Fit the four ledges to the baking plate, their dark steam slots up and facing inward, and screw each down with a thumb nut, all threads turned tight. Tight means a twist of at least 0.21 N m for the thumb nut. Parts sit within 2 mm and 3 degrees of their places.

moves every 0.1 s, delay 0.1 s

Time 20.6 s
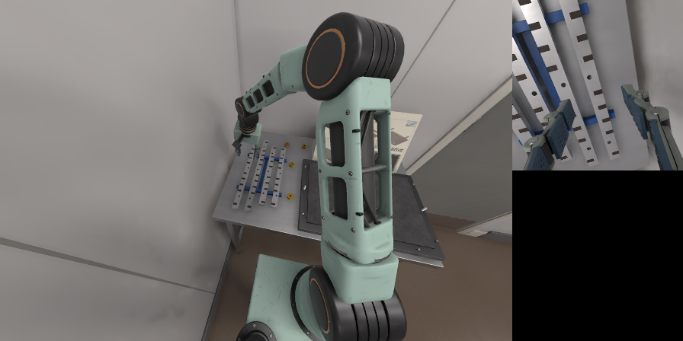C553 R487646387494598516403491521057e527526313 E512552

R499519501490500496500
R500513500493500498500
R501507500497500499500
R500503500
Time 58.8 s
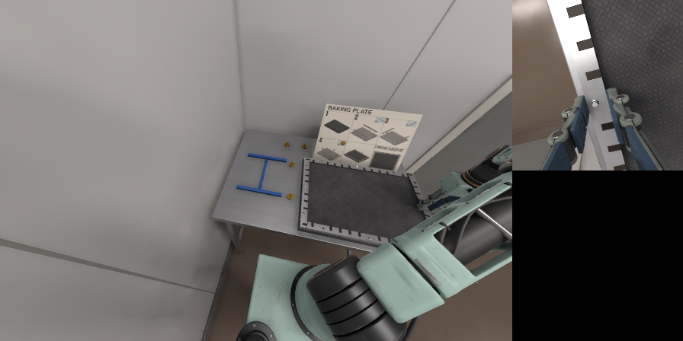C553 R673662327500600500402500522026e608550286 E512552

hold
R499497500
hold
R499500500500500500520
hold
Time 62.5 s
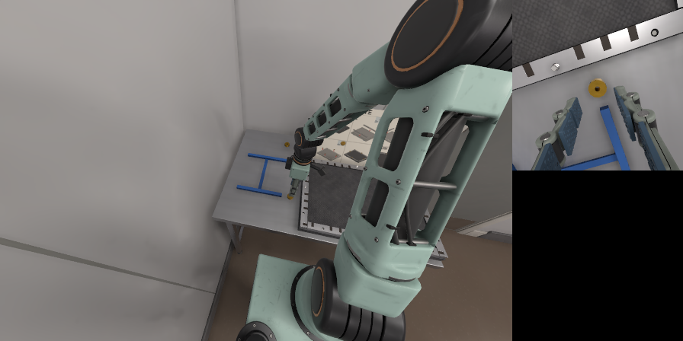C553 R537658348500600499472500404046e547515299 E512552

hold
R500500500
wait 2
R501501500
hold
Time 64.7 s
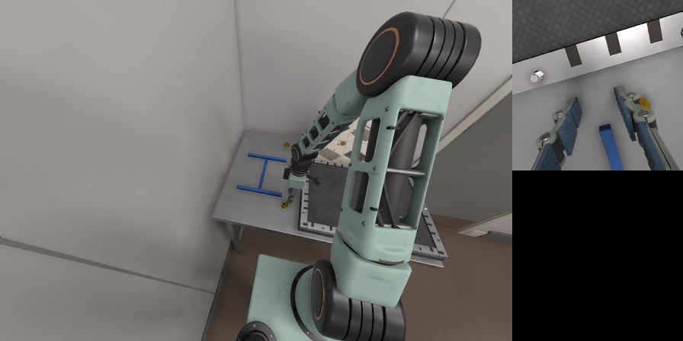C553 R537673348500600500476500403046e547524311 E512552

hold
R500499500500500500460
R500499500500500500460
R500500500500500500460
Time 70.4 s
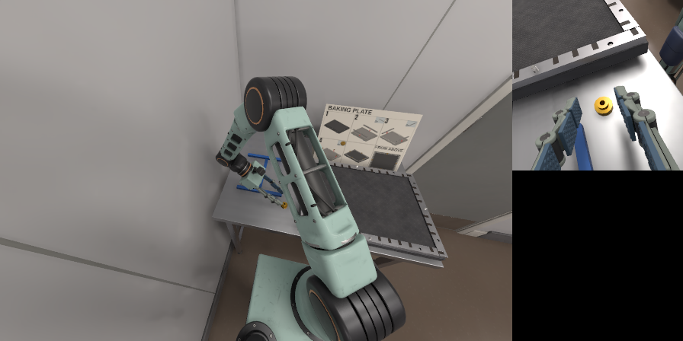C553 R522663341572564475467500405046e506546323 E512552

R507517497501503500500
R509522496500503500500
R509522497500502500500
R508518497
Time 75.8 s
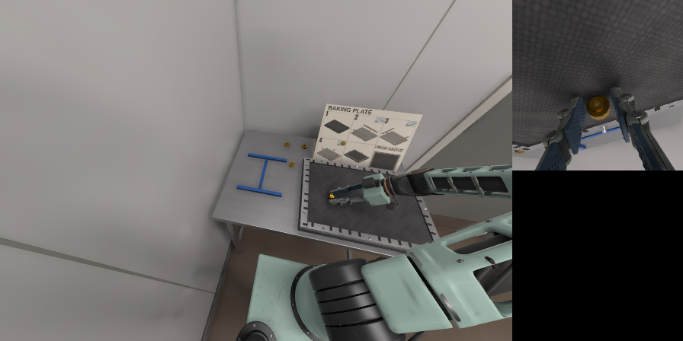C553 R583662339440577524462500407041e609540269 E512552

R500493500
R500480500
R499471500495506501500
R496470501487515503500
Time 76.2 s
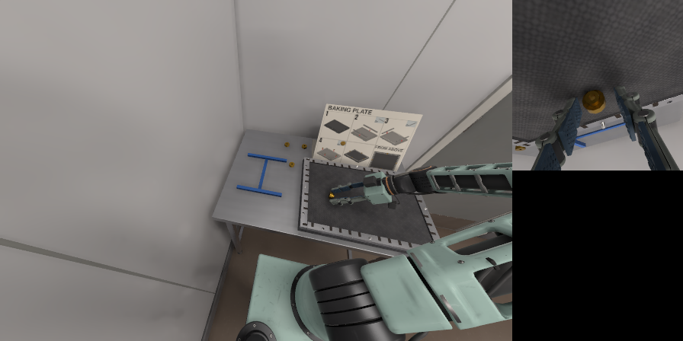C553 R583656339441577524461499408046e605535268 E512552

R494478503480523502500
R493490503475527499500
R494498502473530495500
R494501502473531491500
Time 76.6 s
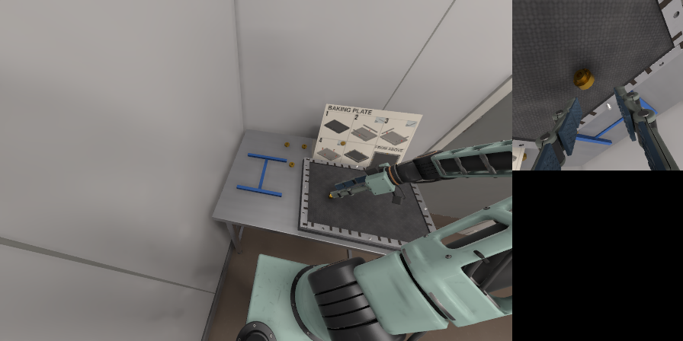C553 R581649340448583519432474432046e590523275 E512552

R495501502475531487500
R495500502478530483500
R496500501480530480500
R496500501482530478500
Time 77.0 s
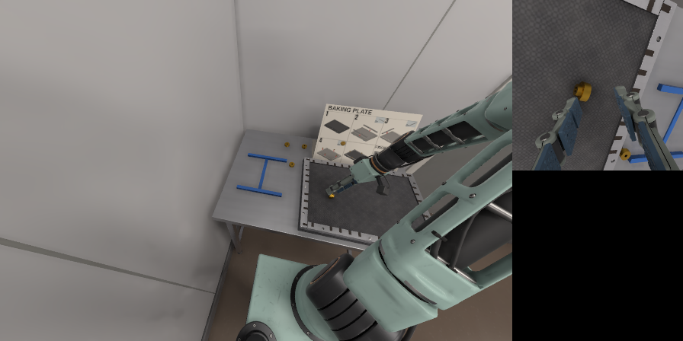C553 R578649341473596506405475481046e569515286 E512552

R496500502485531476500
R496500502488531474500
R496500501491530472500
R497500501494529471500
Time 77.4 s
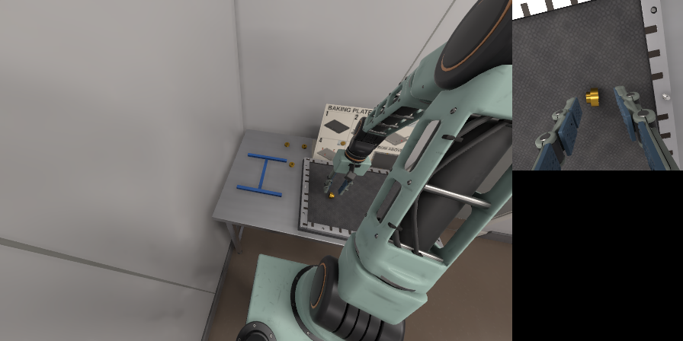C553 R576649341507599490405509528046e547513296 E512552

R497500502497529470500
R497499502500528469500
R496499502503527468500
R496499502506526467500
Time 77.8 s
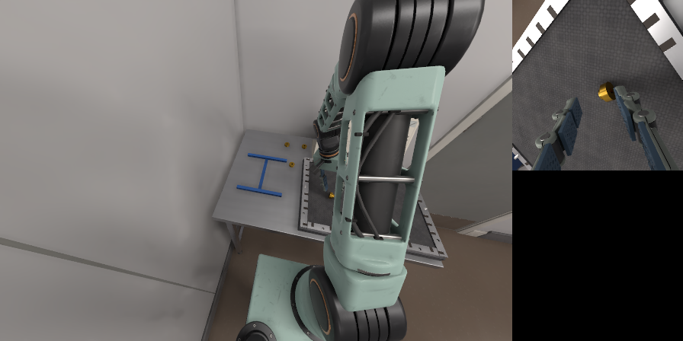C553 R575649342541588477437546563046e524521307 E512552

R496499502510524467500
R495499502514523468500
R494499502517522469500
R494499502520521470500
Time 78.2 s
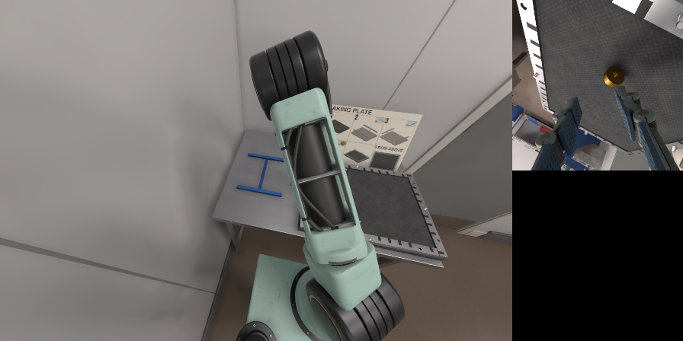C553 R572648343568566469490551585046e500537314 E512552

R494502502523519473500
R494506502525517477500
R495509502523514483500
R497510502518510489500
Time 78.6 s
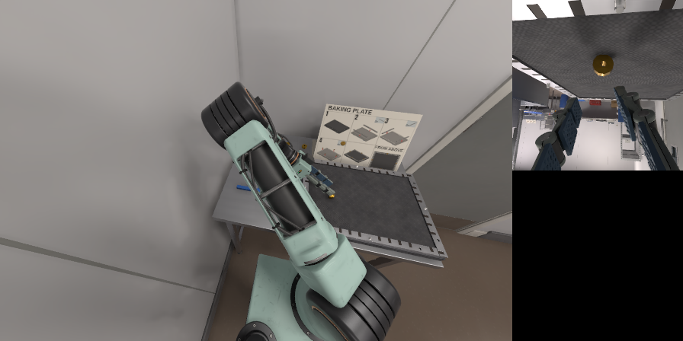C553 R570650344581549467529516594046e484553314 E512552

R498507501511505494500
R499504500505502498500
hold
R500501500500500500500
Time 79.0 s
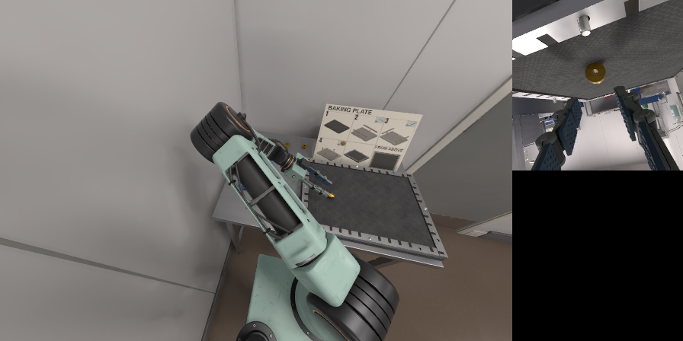C553 R569653344582547468537500593046e482556314 E512552

hold
R500500500
hold
hold
R503508501
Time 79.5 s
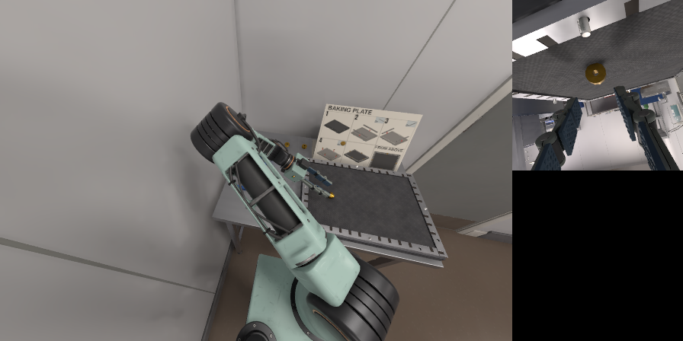C553 R569653344582547468537500593046e481556314 E512552

R507516502
R510520500
R510519497
R508515497
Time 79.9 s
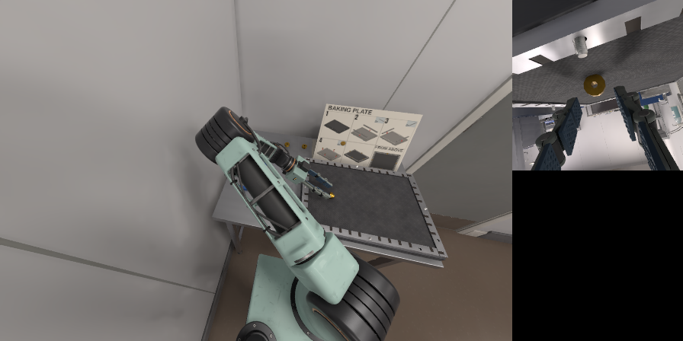C553 R572659344582547467537500593046e482563317 E512552

R506510498
R503506499
R501502499
hold
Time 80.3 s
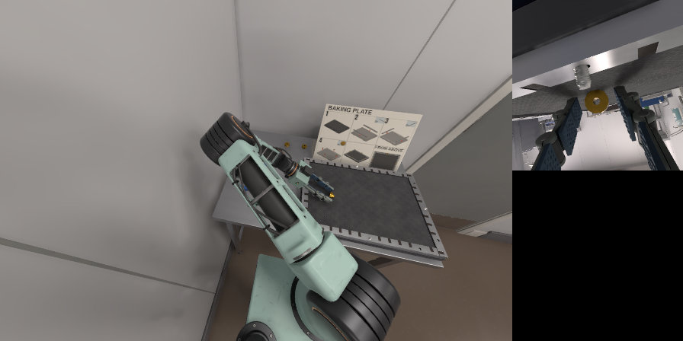C553 R574663344582547467537500593046e483565319 E512552

hold
R500500500500499500460
R500500500500499500460
R500500500500500500460
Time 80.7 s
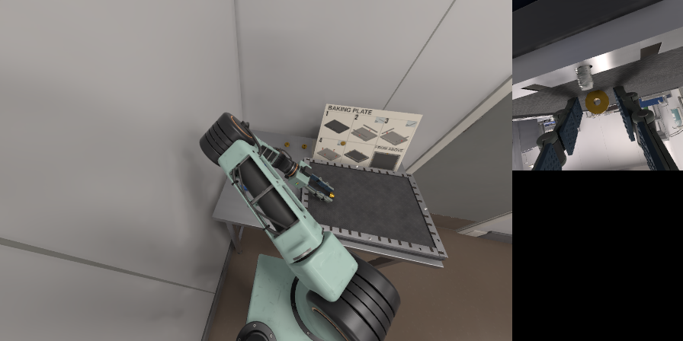C553 R574663344582547468536500593035e482565318 E512552

R500500500500500500465
hold
R500500500
R500498500
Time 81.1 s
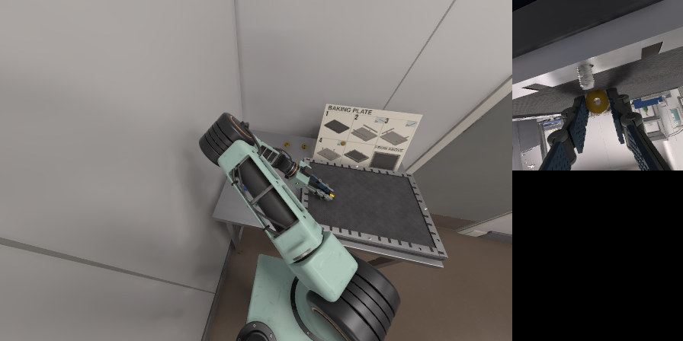C553 R574663344582547468536500593027e482565318 E512552

R500488500
R501475500
R505463499495499502500
R511458497488497505500
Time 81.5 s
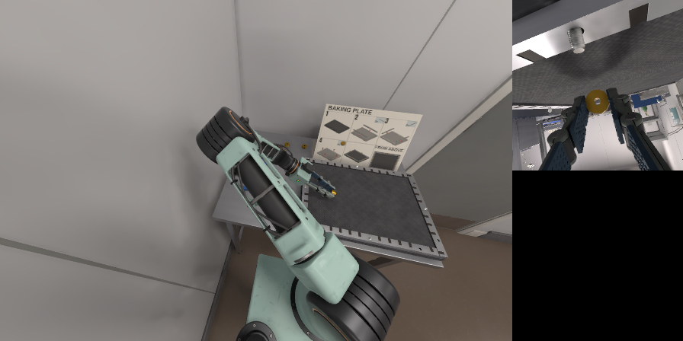C553 R575654343582547468535503594027e483557316 E512552

R521470496479493510500
R531487495471490515500
R535498495469487518500
R535500494471486520500
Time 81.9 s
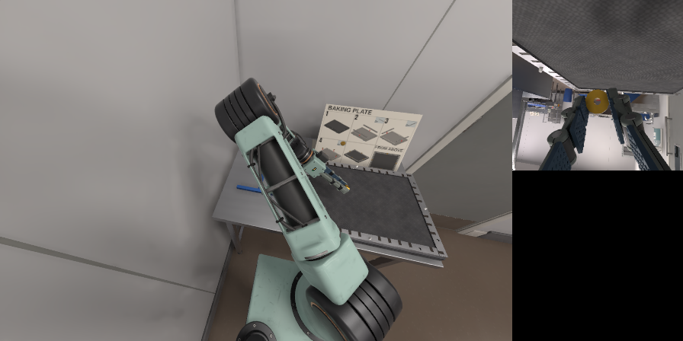C553 R585645342578550461520538590027e494548318 E512552

R534500493473484522500
R536501494474482524500
R536501494477480524500
R536501494479478524500
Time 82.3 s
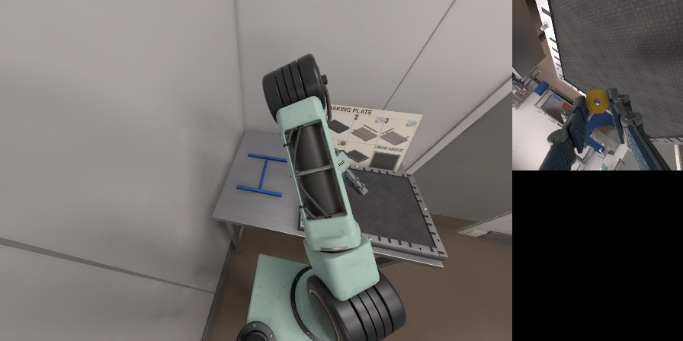C553 R600646339570558459481571568027e514540322 E512552

R537500494481476524500
R537501495483475524500
R537501494484472523500
R537500494486470521500
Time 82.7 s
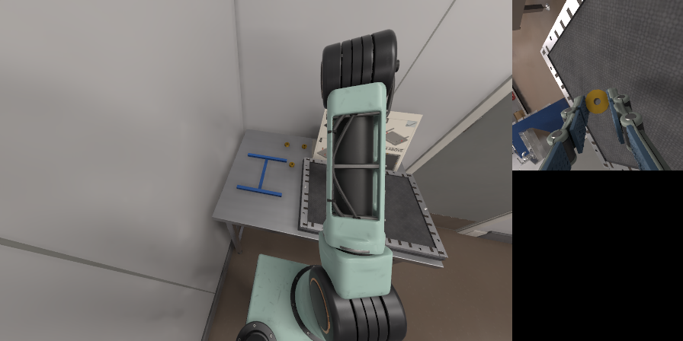C553 R618646336560573466432568526027e539529316 E512552

R538500495488469519500
R539500495488467518500
R539501494489465515500
R539500494490464513500
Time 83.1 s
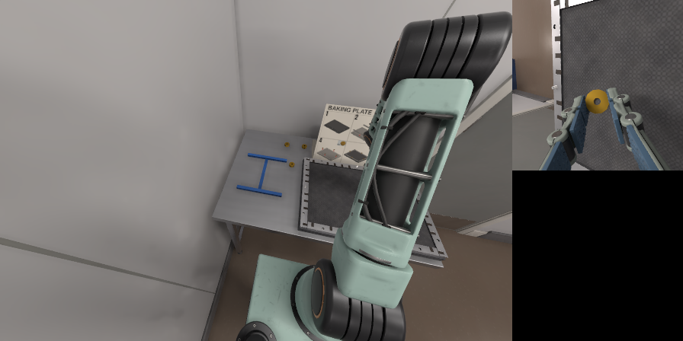C553 R633646334553582478415551484027e553524309 E512552

R539500494491464511500
R540500495491463509500
R540500494490462506500
R540500494489462504500
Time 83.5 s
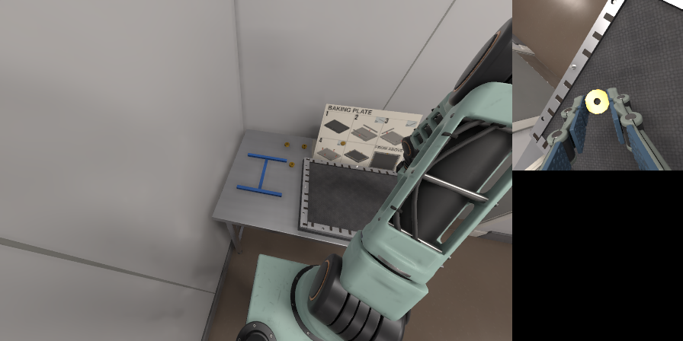C553 R653646331548588495436531429027e573521295 E512552

R540501494488463502500
R539504495487464500500
R537509495487466499500
R533514495487469499500
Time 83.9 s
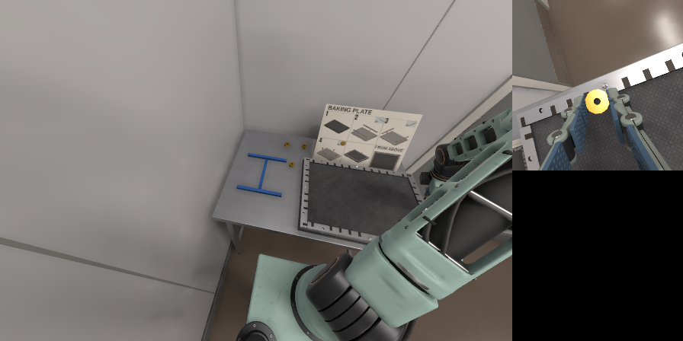C553 R668648329547588502477515404027e585524287 E512552

R525515496489477499500
R516512497492485499500
R507507499496492499500
R503503500
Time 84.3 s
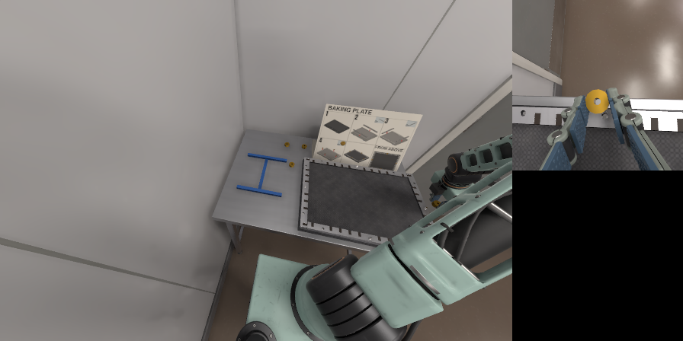C553 R678653327547588504507501400027e596531283 E512552

hold
hold
hold
R493500499
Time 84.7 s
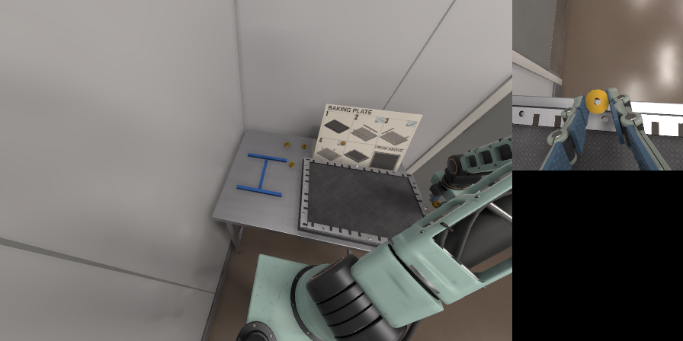C553 R678654327547588504507501400027e596532283 E512552

R487501498
R486501499499500500500
R489502499
R494504499
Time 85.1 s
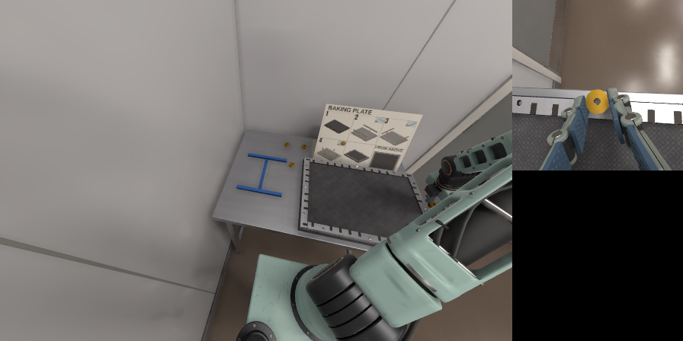C553 R673654327547588503507500400027e593530285 E512552

R497506499
R499505500
R500505501
R500505501
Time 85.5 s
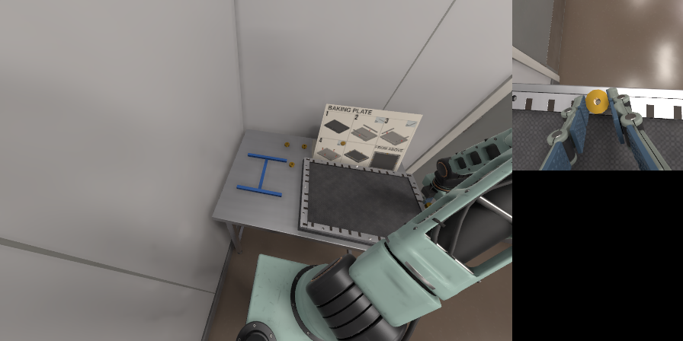C553 R672657327547588503507500400027e593531286 E512552

R500504500
R500502499
hold
hold
R500501500500504500500
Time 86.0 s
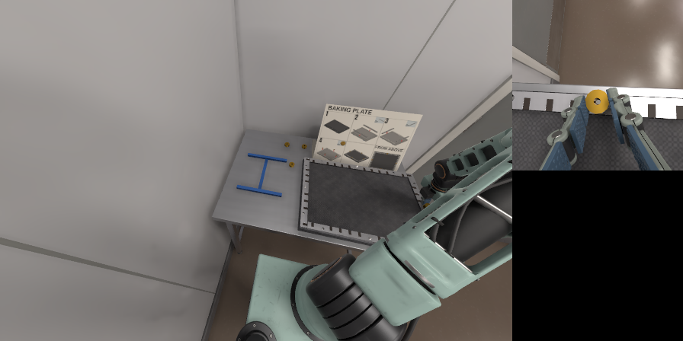C553 R672658327547588503507500400027e593531287 E512552

R501503501500512501500
R504502501501528508500
R505502501504541516500
R505502501508548520500
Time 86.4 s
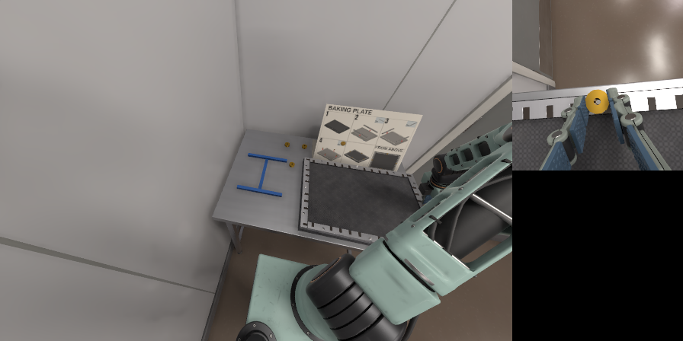C553 R673658327542590494487500401027e596534288 E512552

R505502500512549517500
R504503499514548514500
R503503498515549511500
R501503499511553506500
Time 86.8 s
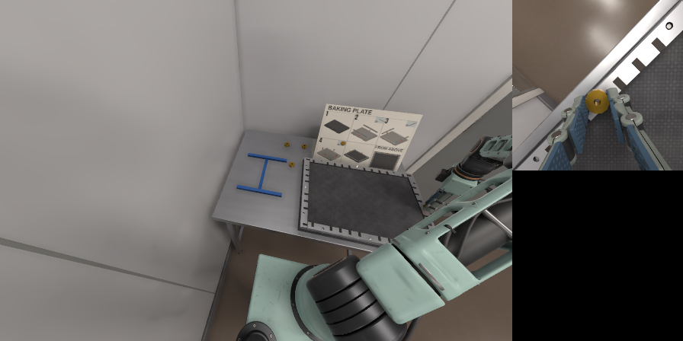C553 R674658327507599492425500434027e608547285 E512552

R500503500504557501500
R500503500499558500500
R500502500499559500500
R500502500500558500500e495499510
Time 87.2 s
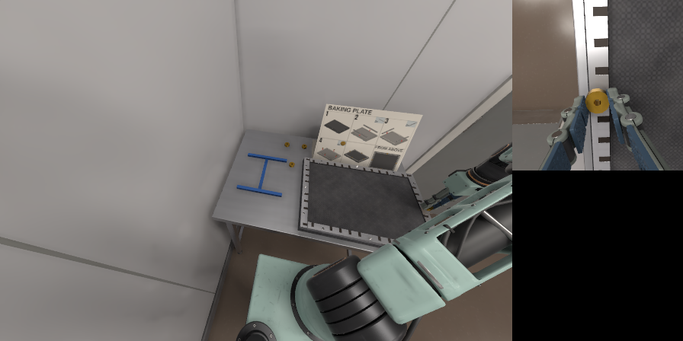C553 R674658327500600500402500520027e607548286 E512552

R500502500499558500500
R500502500499557500500
R499502500499557499500
R499502500499558499500
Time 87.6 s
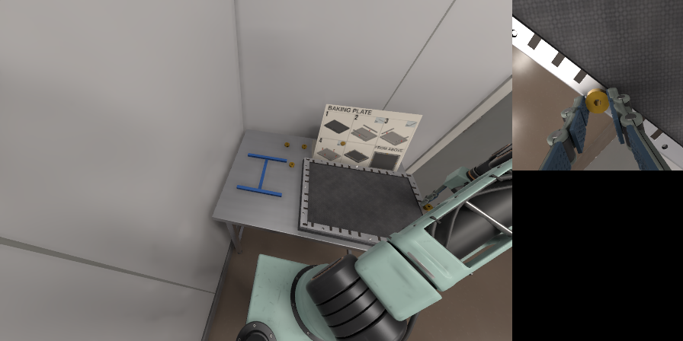C553 R674658327500600500443499582027e606548290 E512552

R499502500499559500500
R499502500499558500500
R499502500499558500500
R499502500499557500500
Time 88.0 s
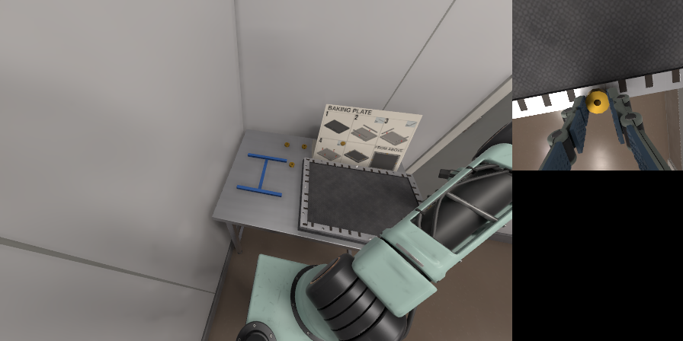C553 R674658327500600500526500597027e602549295 E512552

R499502501499558500500
R499502501499558500500
R499502501499558500500
R500502501499558500500
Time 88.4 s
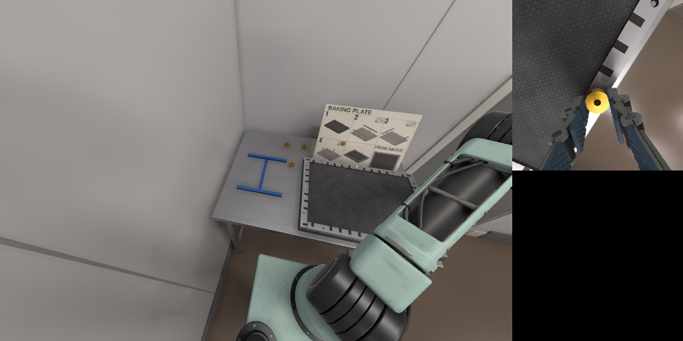C553 R674658327500600500590500544027e599550301 E512552

R500502501499558500500
R500502501500558499500
R500502501500558499500
R500502501499558500500
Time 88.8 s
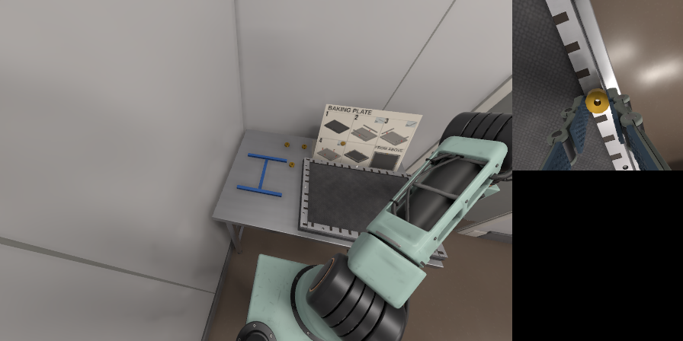C553 R674658327500600501587500451027e596553307 E512552

R501501501499554500500
R501501501500534499500
R501501501500512499500
hold
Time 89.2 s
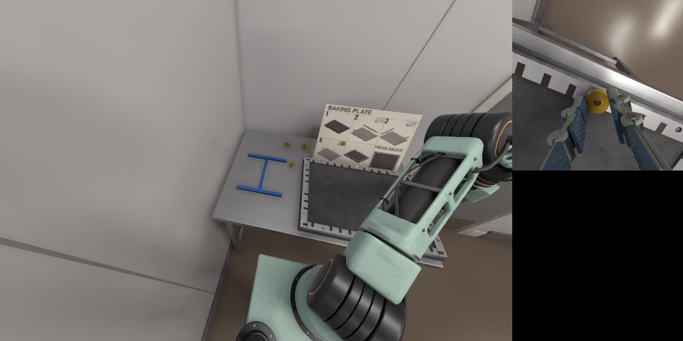C553 R674658327500600500543500410027e594555310 E512552

hold
R501502501500500500512
hold
hold
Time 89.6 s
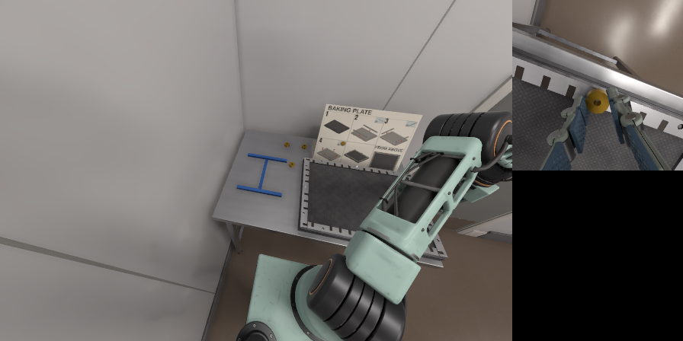C553 R674659327500600500541501409032e595556310 E512552

hold
R500499499500496500500
R500500500500477500500
R500500500500456500500
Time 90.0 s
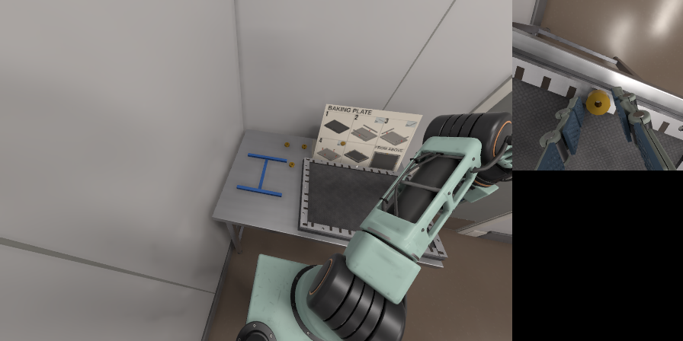C553 R674659327500600500547500412039e595555309 E512552

R500500500500445500500
R500500499500444500500
R500500500500443500500
R500500500500444500500
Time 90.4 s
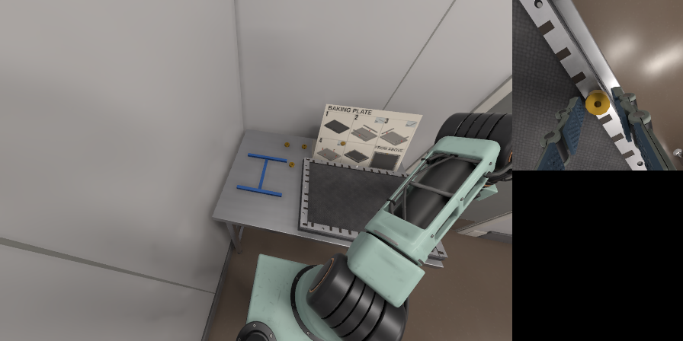C553 R674659327500600500596500473039e597552305 E512552

R500500500500443501500
R500500500501444501500
R500500500501445501500
R500500500500445500500
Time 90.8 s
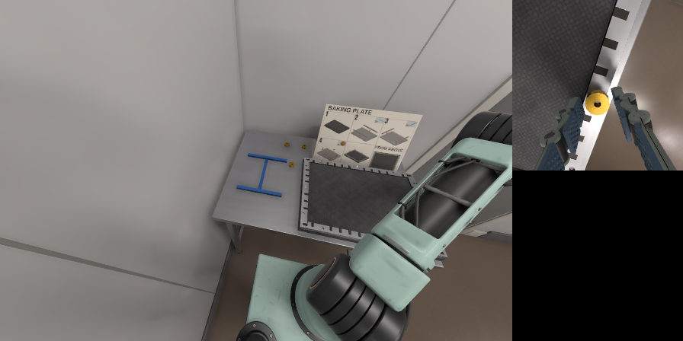C553 R674659327500600500589500546039e599551301 E512552

R500500500500443500500
R500500500500443500500
R500500500501444500500
R499500500500444501500
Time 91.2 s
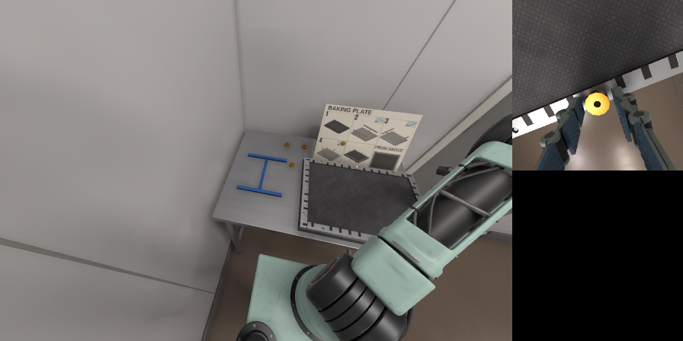C553 R674659327501600500515500599039e603548294 E512552

R500500500500444501500
R500501500500444501500
R500501500500444500500
R500500500501444500500
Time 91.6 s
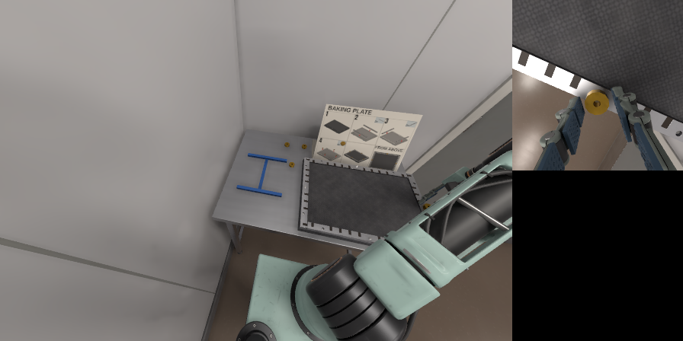C553 R674659327500600500444500583039e605549290 E512552

R500500500501445501500
R500500500500444501500
R499500500500443500500e508502485
R500500500500444500500
